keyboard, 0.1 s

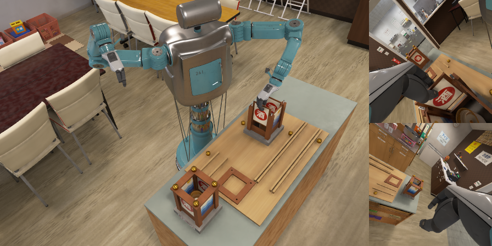R -348 745 984, 1 100 -1, 42 -1 -91, 20, tips 15 22 124, 15 71 126, 7 43 74. L 309 1046 1066, -2 100 -4, 75 4 66, 0, tips 16 -38 124, 22 -53 125, 5 -52 126. Base. Camera 2101, -7 73 68, 100 10 0

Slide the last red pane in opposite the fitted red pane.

L> f10
